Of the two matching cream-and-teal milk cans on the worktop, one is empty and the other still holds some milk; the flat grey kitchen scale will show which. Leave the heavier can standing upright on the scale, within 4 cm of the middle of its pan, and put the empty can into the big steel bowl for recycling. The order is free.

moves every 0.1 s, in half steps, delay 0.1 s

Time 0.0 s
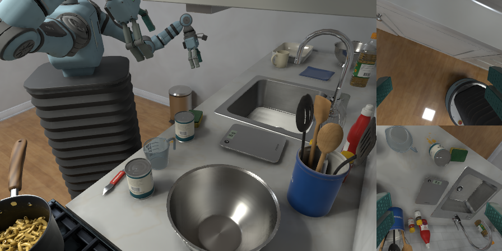C533 R472544424537588529505467594120e410524376 L511614575526595483476489404120e443586573

hold
R507508513508502507500
R522522532519506515500
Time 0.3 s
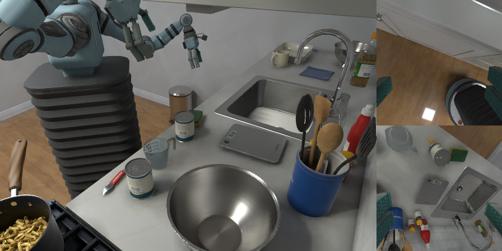C533 R472544425537588529506467594120e410524376 L511614575526595483476489404120e443587573

R539536549532510522500
R552546562542516529500
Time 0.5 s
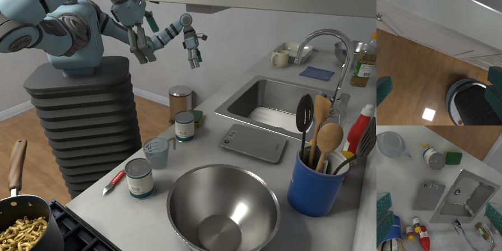C533 R475547428531588535511460591120e410521377 L510614575526595483476489404120e443587573

R559552568548522532500
R561556567548526530500
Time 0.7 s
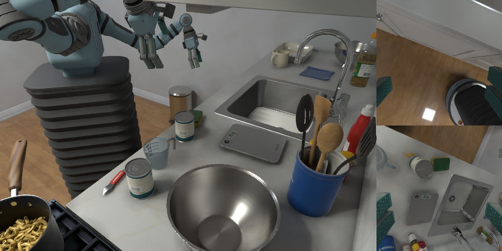C533 R480553435523585547522448583120e413516379 L511614575527595483476489403120e443587573

R559558566548530526500
R554558562548532524500
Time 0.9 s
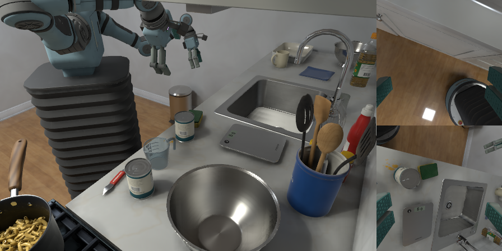C533 R486559443519578560536438570120e420511382 L511614575526595483476489403120e443587573

R548560556547536521500
R544562551543542521500
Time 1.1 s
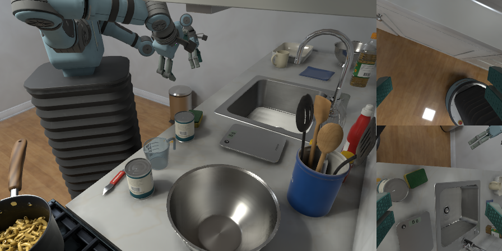C533 R492565449519569570549432554120e426511384 L511614575526595483476489403120e443587573

R535560543537546521500
R528560534533550520500
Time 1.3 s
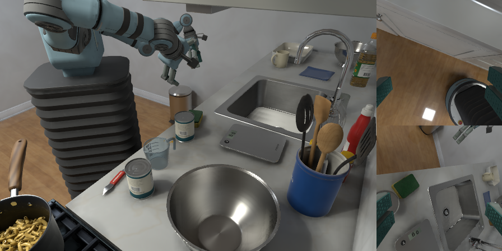C533 R496572455524560576562430535120e431513385 L511614575526595483476489403120e443587573

R519558521527552520500
R509554509522554522500
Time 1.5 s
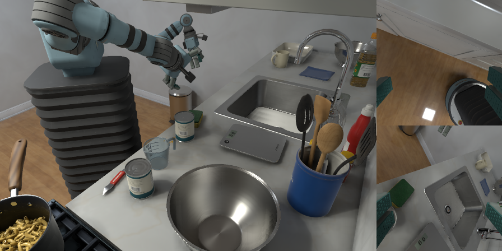C533 R498578458534553577572432515120e435516385 L511614575526595483476489404120e443587573

R502544500515546519500
R498530496507532513500
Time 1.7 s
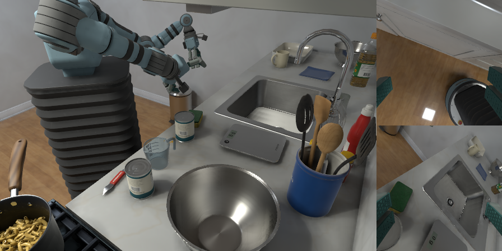C533 R499584458544550574578438496120e435522383 L511614575526595483476489404120e443587573

R498518496505522508500
R496514496503518508500
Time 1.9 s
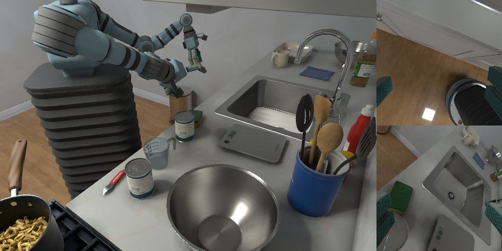C533 R499587458550551571580441487120e434525381 L511614575526595483476489404120e443586573

R492516495503516510500e487524489
R490516495501514510500e485530489
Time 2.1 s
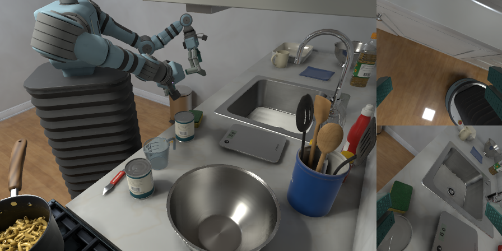C533 R498588457553551568580443481120e433528380 L511614575526595483476489404120e443586573

R488520493503516510500e485536489
R487526487505530516500e477550486
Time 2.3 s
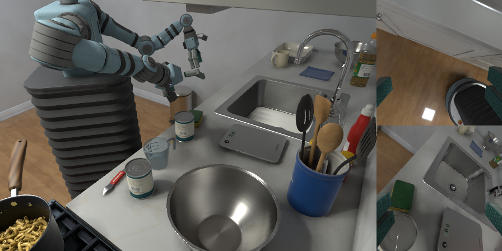C533 R497590457554552566581447476120e431531379 L511614575526595483476489404120e443586573

R481536479508544527500e461586481
R480544476508544533500e447640488
